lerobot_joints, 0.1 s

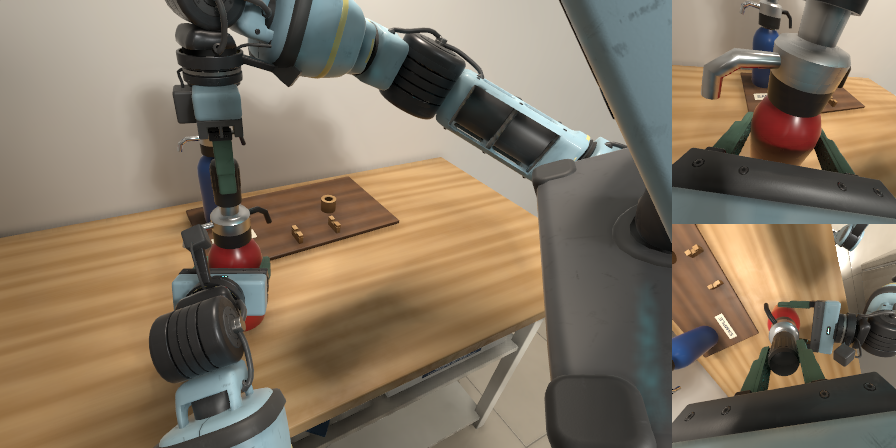R joints 141 10 -83 62 -77 108 -165, 581 -62 264, -2 1 -100, -64 77 2, 35. L joints 68 4 -28 103 -129 66 -20, 581 -61 111, 41 -84 -36, -90 -44 1, 78. Torso joints 329. Base. Camera 297 292 504, 28 -77 -58, -92 -38 6
{"right_j1.pos": 141.4, "right_j2.pos": 10.4, "right_j3.pos": -83.2, "right_j4.pos": 61.7, "right_j5.pos": -76.7, "right_j6.pos": 107.8, "right_j7.pos": -164.9, "right_grip.pos": 32, "left_j1.pos": 68.0, "left_j2.pos": 4.0, "left_j3.pos": -28.3, "left_j4.pos": 102.6, "left_j5.pos": -128.7, "left_j6.pos": 66.0, "left_j7.pos": -20.4, "left_grip.pos": 71, "t1.pos": 329.2, "forward.pos": 0.0, "left.pos": 0.0, "turn_left.pos": 0.0}

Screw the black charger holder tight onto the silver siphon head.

{"right_j1.pos": 141.4, "right_j2.pos": 10.4, "right_j3.pos": -83.3, "right_j4.pos": 61.7, "right_j5.pos": -76.7, "right_j6.pos": 107.9, "right_j7.pos": -164.6, "right_grip.pos": 24, "left_j1.pos": 68.0, "left_j2.pos": 4.1, "left_j3.pos": -28.2, "left_j4.pos": 102.7, "left_j5.pos": -128.6, "left_j6.pos": 66.0, "left_j7.pos": -20.3, "left_grip.pos": 62, "t1.pos": 329.3, "forward.pos": -0.2, "left.pos": -0.1, "turn_left.pos": 0.0}
